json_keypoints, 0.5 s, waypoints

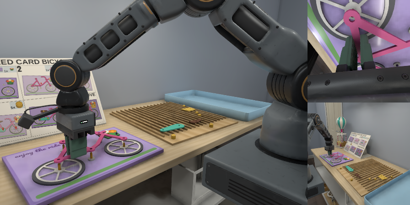R 407 405 53, 0 0 -100, 100 6 0, 10. Base. Camera -81 584 291, 73 -65 -23, -66 -75 2
{"arm": {"points": [407.5, 405.0, 172.6, 392.3, 403.7, 52.7, 422.0, 405.6, 52.6]}, "base": [0.0, 0.0, 0.000]}

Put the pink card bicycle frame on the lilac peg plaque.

{"arm": {"points": [406.6, 403.8, 155.0, 397.0, 403.5, 35.0, 416.9, 404.7, 35.1]}}
